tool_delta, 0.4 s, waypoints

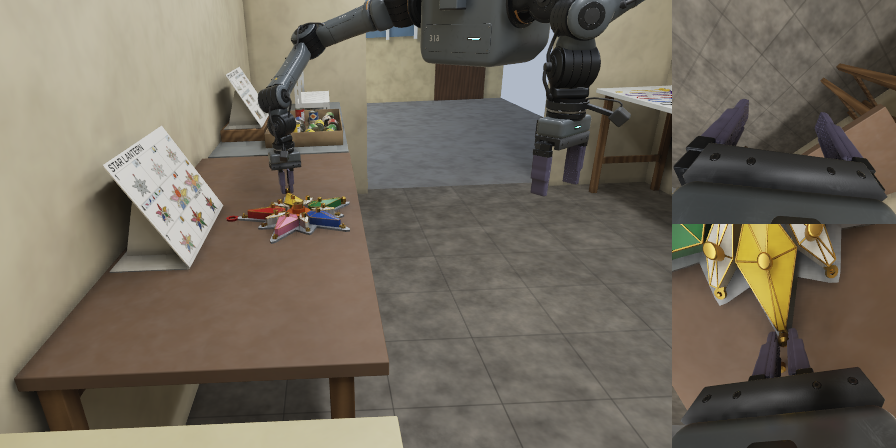R -177 506 1495, 0 100 0, -96 0 -29, 15. L 401 301 873, 0 100 0, -81 0 -59, 94. Base. Camera 545, -1 39 92, 100 4 0

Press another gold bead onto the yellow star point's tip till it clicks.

R500500513500500500485 L500500500 B500500500
